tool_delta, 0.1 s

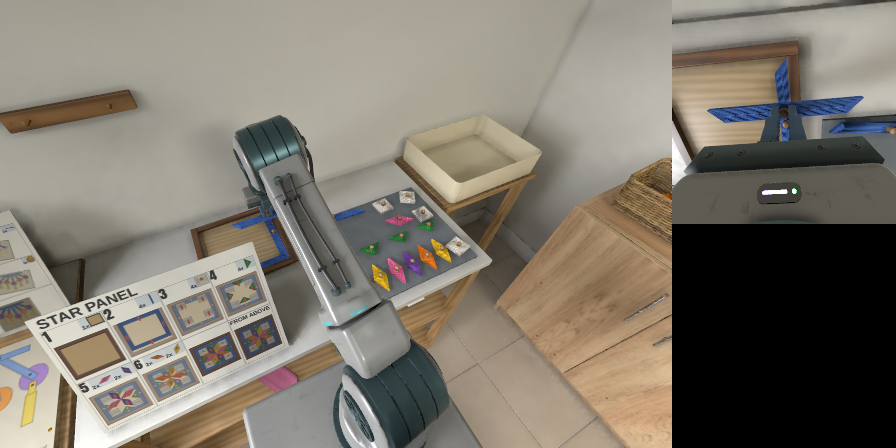R -223 720 688, -6 99 13, 89 0 45, 11. Base. Camera 797, 0 75 66, 100 0 0

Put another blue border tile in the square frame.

R524455504500500500489 B500500500
